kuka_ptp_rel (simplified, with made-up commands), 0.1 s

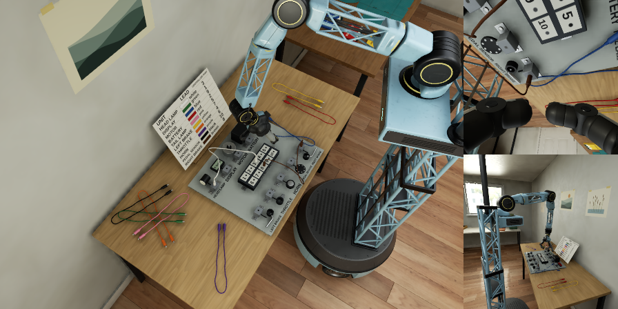R joints 1 73 15 97 142 -50 -93, 546 33 203, -46 -30 -84, 68 -73 -11, 12, tips 0 -21 158, 30 113 167, 0 15 159, -30 107 170. Torso joints 942. Base. Camera 468 1057 1657, 13 -51 -85, -97 -26 0

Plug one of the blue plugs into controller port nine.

PTP_REL {A1 0.04, A2 -0.05, A3 -0.01, A4 0.10, A5 -0.02, A6 0.08, A7 0.00}
GRIP(28.3)
SET_index({index_x 0.0, index_y 3.1, index_z -2.9})
SET_ring({ring_x 0.0, ring_y 1.1, ring_z -1.4})
